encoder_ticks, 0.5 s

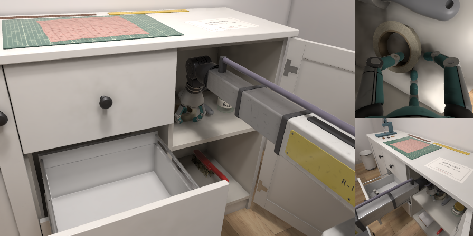R joints 91 142 142 -4 -70 -169, 24 -809 465, -7 -34 -94, 19 92 -35, 49, tips 0 -32 147, 28 16 146, -28 16 146. Torso joints 216. Camera 552 96 1036, -41 -77 -48, -89 45 5
3081,142,142,2005,1254,128,49,0,-32,147,28,16,146,-28,16,146,216

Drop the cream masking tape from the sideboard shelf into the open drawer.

3080,144,144,2003,1248,129,33,0,-23,147,21,12,146,-21,12,146,216
